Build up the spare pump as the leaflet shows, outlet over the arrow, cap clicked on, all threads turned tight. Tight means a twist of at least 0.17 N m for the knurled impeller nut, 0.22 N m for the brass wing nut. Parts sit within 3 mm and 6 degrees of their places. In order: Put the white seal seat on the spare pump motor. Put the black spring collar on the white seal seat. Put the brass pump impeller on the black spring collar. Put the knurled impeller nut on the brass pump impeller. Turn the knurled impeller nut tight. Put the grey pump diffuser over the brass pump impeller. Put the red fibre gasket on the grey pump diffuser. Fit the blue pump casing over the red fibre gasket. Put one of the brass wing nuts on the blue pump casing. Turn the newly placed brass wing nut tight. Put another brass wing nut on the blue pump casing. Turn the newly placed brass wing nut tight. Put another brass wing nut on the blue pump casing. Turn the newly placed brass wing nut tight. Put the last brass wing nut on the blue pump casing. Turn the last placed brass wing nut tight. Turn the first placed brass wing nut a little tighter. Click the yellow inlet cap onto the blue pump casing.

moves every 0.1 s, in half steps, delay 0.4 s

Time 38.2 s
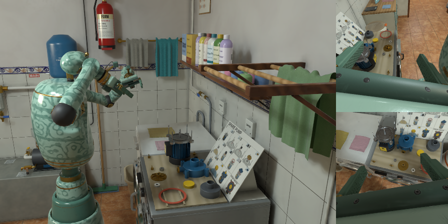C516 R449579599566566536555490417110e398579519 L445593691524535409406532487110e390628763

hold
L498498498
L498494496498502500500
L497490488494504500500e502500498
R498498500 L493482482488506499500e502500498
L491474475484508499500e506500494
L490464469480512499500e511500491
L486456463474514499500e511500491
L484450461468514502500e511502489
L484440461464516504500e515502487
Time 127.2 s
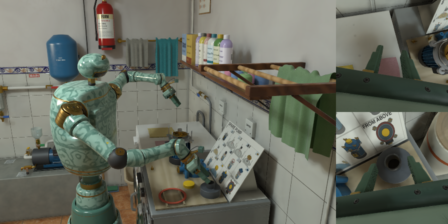C516 R549674561569572493493498400062e447631529 L518625715558580485474501403036e422583759

hold
hold
R500498500500500500460
R500498500500500500460
R500498500500500500460
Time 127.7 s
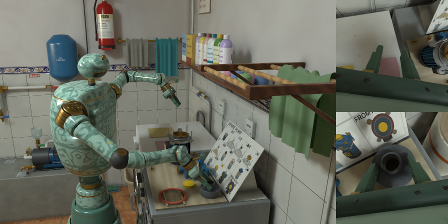C516 R551681561570572493493498400062e448633533 L518625715558580485474501403036e422583759

R498498500500500500490
R498498500500500500490
R500498500500500500490
R500498500
hold
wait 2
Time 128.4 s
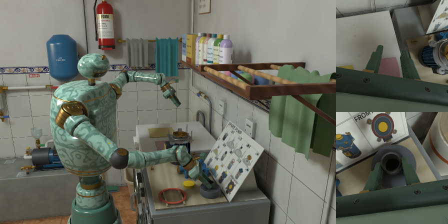C516 R551681561569572493493498400039e448633533 L518625715558580485474501403036e422583759

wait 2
R500476506500498498500
R497452514500498496500
R496432530500494494500
R495422548500490494500
R493418562500488496500
R490420570500486498500
R486422575500484498500
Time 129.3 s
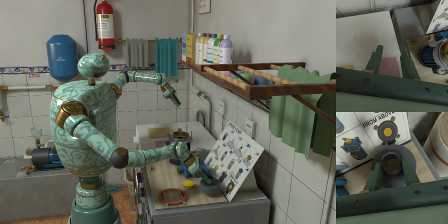C516 R551674563571570494494498400039e448632532 L518625715558580485474501403036e422583759

R484426579500484498500
R482428579500484498500
R480432579500482498500
R477434583500480500500
R475434583500482500500
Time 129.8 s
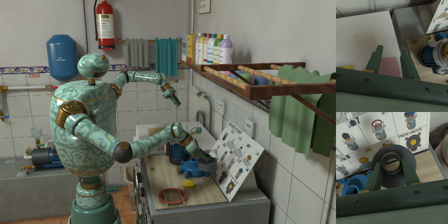C516 R548653581573568503507498400039e452626532 L518625715558580485474501403036e422583759

R471436583500482500500e518478535
R467442584502480500500
R463444586502480500500
R459450586500480500500
R455456588500478502500
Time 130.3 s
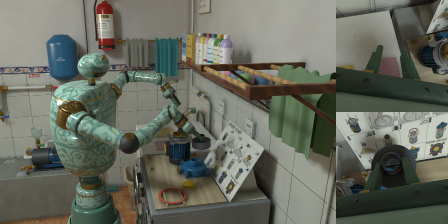C516 R542635604572567515523497403039e457618539 L518625715558580485474501403036e422583759

R451464589500478502500
R447482591498480502500
R445502587498480504500
R450528577498484504500
R458548564498490504500
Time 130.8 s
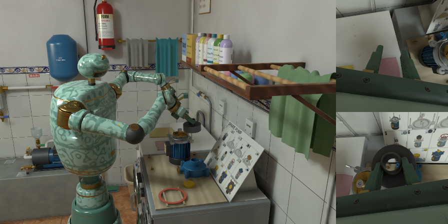C516 R531621627567568529542498409039e462611550 L518625715558580485474501403036e422582759

R472548542498494504500
R483540525
R491522510
R498506502
hold
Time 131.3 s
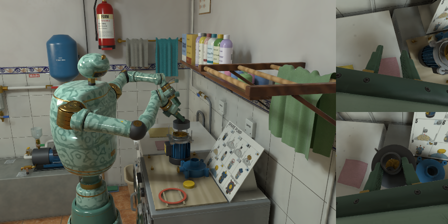C516 R518627648561571536554497416039e463611562 L518625715558580485474501403036e422582759

hold
hold
hold
R498498498
R498496498
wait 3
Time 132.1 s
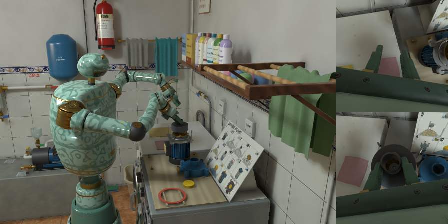C516 R517632650560571536554497416039e463614564 L518625715558580485474501403036e422582759

R500500500
R500502502
R500506502
R500508502
R498508500
R498508500
R498510500
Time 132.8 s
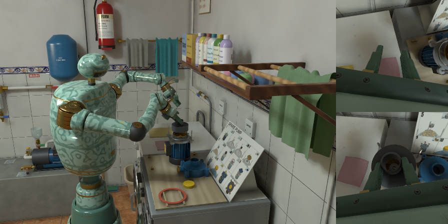C516 R517632650560571536554497416039e463614564 L518625715558580485474501403036e422582759

R500510500
R500510498
R498510498
R498510500
R498508500
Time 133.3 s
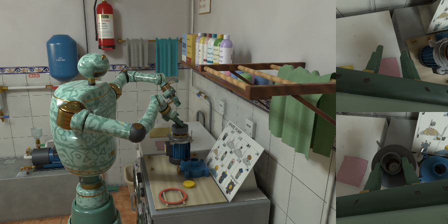C516 R517634651560571536555497416039e462616564 L518625715558580485474501403036e422582759

R498508500
R500510498
R500510498
R498508500
R498508500
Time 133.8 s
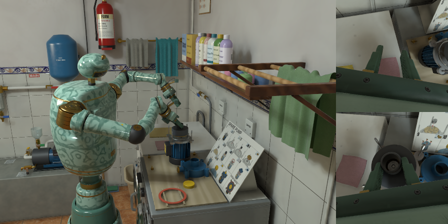C516 R517637651560571536555497416039e462617564 L518625715558580485474501403036e422582759

R498510500
R498510500
R498510500
R500510500
R500510500
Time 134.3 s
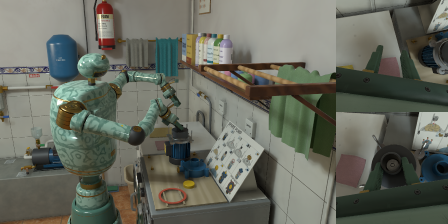C516 R517640650560571536555497416039e461619563 L518625715558580485474501403036e422582759

R498506500
hold
hold
R500498500
hold
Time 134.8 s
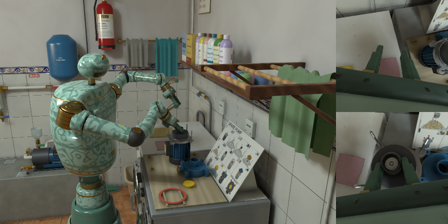C516 R517643651560571537555497416039e461620563 L518625715558580485474501403036e422582759

hold
hold
R498498500500500500513
hold
hold
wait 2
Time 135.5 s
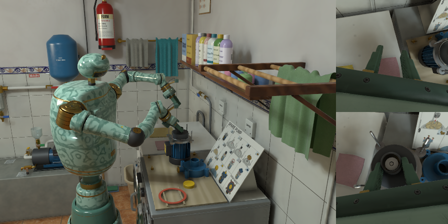C516 R517643651560571537555497416039e461620563 L518625715558580485474501403036e422582759

R500482498
R500458494
R504450468502504500500
R510456432502510498500
R511476404502514498500
R510500394500514500497
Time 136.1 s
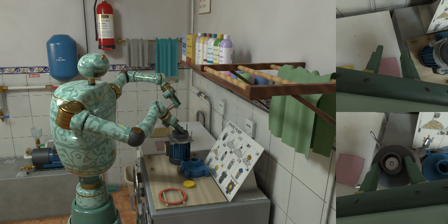C516 R517642650560571537555497416052e461620563 L518625715558580485474501403036e422582759

R506520390500516502500
R502530392500516502500e470526422
R498536392498514502497e462530424
R494540393498514502494
R492542395500516502500
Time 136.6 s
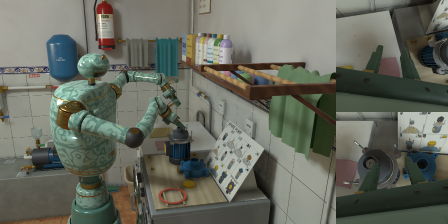C516 R519634632564570532547498412048e460617549 L518625715558580485474501403036e422582759

R490546397500516502500
R488546399498514502500
R484546399498514502495
R482548401500514504500
R480550401500514502497
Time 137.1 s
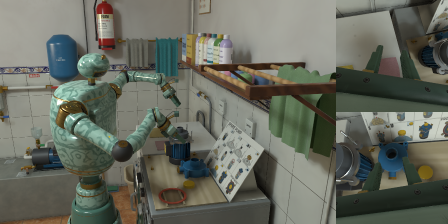C516 R518643603566571523534499406043e450623527 L518625715558580485474501403036e422582759

R477550403498512502500
R477550405498512502500
R475550406500514502500
R471552406500512504500
R471552408500512504500
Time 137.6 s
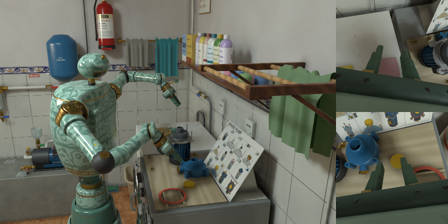C516 R514657575567572514521499402035e433627510 L518625715558580485474501403036e422582759

R471550412500512502500
R476542429500508502500
R485534447500504504500
R492520469
hold
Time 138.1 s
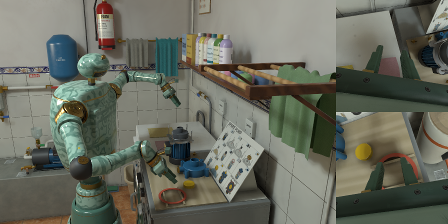C516 R507671549566574506510499401035e415627499 L518625715558580485474501403036e422582759

hold
hold
hold
hold
R500500502
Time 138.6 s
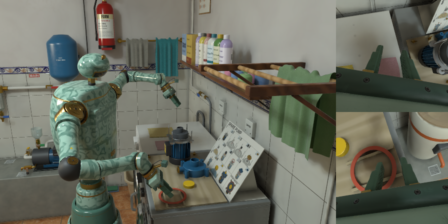C516 R504679537565576504506500400035e408625495 L518625715558580485474501403036e422582759

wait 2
R504516500
R508534500498502498500
R512542501
R512542501
R508536500
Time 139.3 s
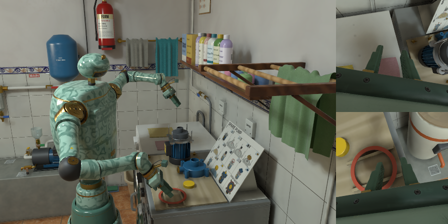C516 R504679537565576504506499400035e408625495 L518625715558580485474501403036e422582759

R504526500
R502514500
hold
hold
R500498500500500500465
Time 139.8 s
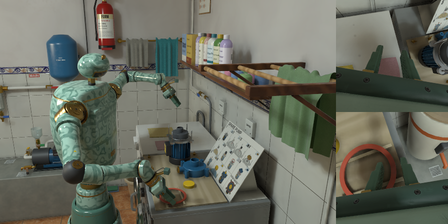C516 R507689538566575502505499400035e410631499 L518625715558580485474501403036e422582759

hold
hold
hold
hold
hold
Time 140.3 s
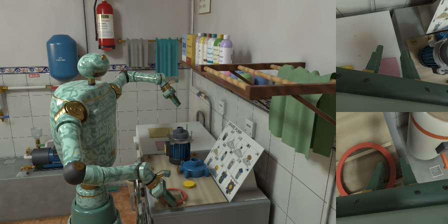C516 R507691538566575503505499400017e411632499 L518625715558580485474501403036e422582759

R502478506500498500500
R505454516
R512434535500496500500
R519424551500492500500
R521420561500492500500
R522422567500490500500
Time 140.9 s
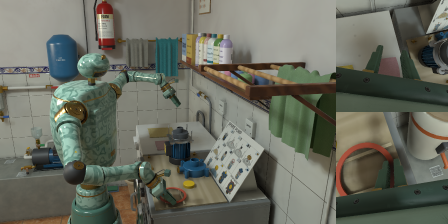C516 R507689538566575503506499400009e411631499 L518625715558580485474501403036e422582759

R522424571500490500500e553492525
R524428575500490500500
R524430579502488500500
R521432581502488500500
R519436583500488500500
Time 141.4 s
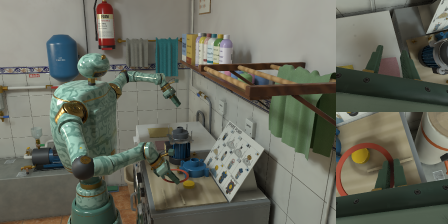C516 R512669552566575507512498401009e420627501 L518625715558580485474501403036e422582759

R519440585500486500500
R521444587500486500500
R519446589500486500500
R517450593500484498500
R515456597502484498500
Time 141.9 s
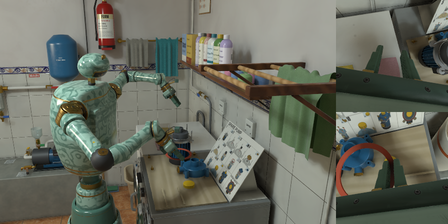C516 R518650573565575514523498403009e437622511 L518625715558580485474501403036e422582759

R512464599502484500500
R510470601500484500500
R508478605500482498500e536490578
R506488605500482498500e530494580
R504500600502484500500e522500577
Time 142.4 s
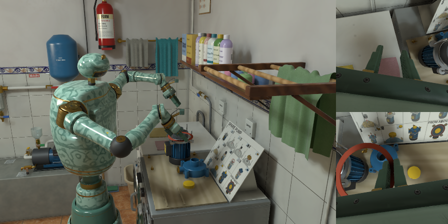C516 R523637599562575522536498407009e452615527 L518625715558580485474501403036e422582759

R501512592502488500500
R500518572502492498500
R501518548500496498500
R501512522
hold
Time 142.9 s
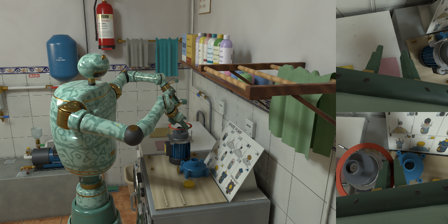C516 R526632627557576531550498414009e461612548 L518625715558580485474501403036e422582759

hold
hold
hold
hold
hold
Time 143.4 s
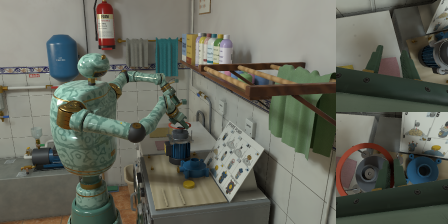C516 R526636639557575534554497416009e463613557 L518625715558580485474501403036e422582759

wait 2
R500496502488500493500
R500494504477500487500
R498494506471500484500
R496496506471500482500
R494504508471500482500
R493512510473500484500
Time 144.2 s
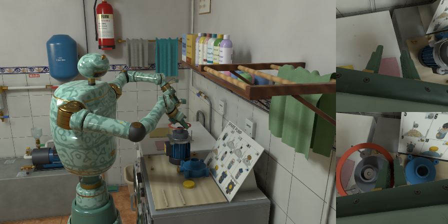C516 R526635639559575530554491416009e463612558 L518625715558580485474501403036e422582759

R496522506481500489500
R496532504490500493500
R498530500
R500520498
R500510498
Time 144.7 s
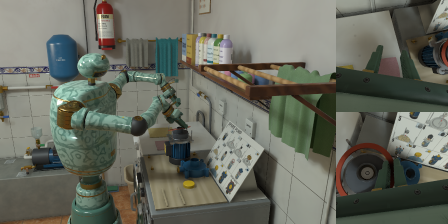C516 R525637641571570511550461423009e464608566 L518625715558580485474501403036e422582759

R500504498
R500500496
R502500494
hold
R500498498498500500515
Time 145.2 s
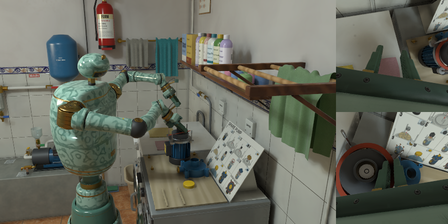C516 R525642641572569509549459423009e463611567 L518625715558580485474501403036e422582759

hold
hold
hold
hold
hold
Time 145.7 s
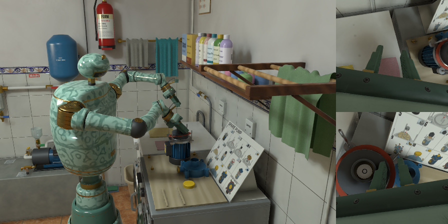C516 R525642640572569509549458424024e463611566 L518625715558580485474501403036e422582759

R498478500
R498458496504500502500
R503466478525502513500
R510490459547504525523
R515526441549508525500
R518556435539508518540
R518574437521508511500
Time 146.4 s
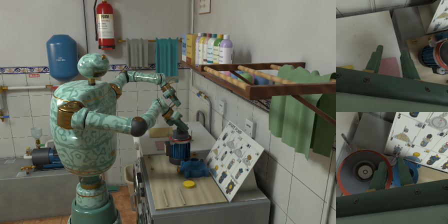C516 R525638640571570509550459423024e464608566 L518625715558580485474501403036e422582759

R517580441508508504508
R517582445500508502500
R515580451498506500500
R510564465500504500500
R503544478
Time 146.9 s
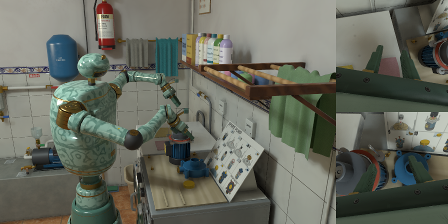C516 R529647625559575530548497413066e459619547 L518625715558580485474501403036e422582759

R501522490500502500500
R500506498
hold
hold
R504516502
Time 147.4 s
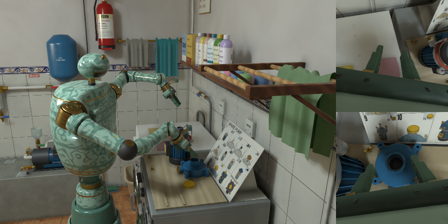C516 R533666614559575528544499410074e454628542 L518625715558580485474501403036e422582759

R508532504
R508542504498500500500
R510544503
R508536502
R504526502
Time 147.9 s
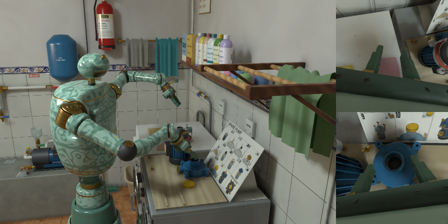C516 R533668614560575528544498410074e454629543 L518625715558580485474501403036e422582759

R502512502
hold
hold
R500500498500502500460
R500500498500502500460
